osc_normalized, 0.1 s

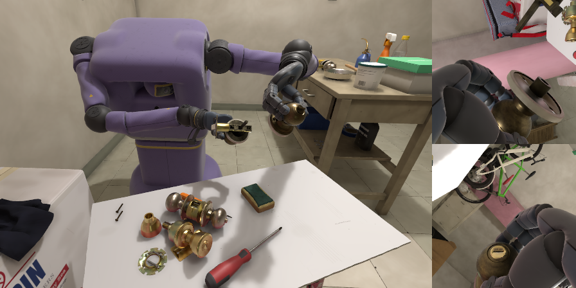R 533 303 182, 94 32 10, -32 95 -4, 39, tips 17 12 106, 26 67 107, 7 67 107. L 645 423 300, 81 30 -50, -40 91 -9, 39, tips 18 -11 106, 26 -66 106, 7 -66 106. Camera 1088 278 461, -87 -3 -48, -4 100 1

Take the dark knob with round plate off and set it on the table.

[0.000, 0.000, 0.000, 0.000, 0.000, 0.000, 0.39, 0.000, 0.000, 0.000, 0.000, 0.000, 0.000, 0.000, 0.000, 0.000, -0.002, 0.100, -0.096, -0.008, 0.081, 0.036, 0.41, 0.000, 0.000, 0.000, 0.000, 0.000, 0.000, 0.000, 0.000, 0.000]
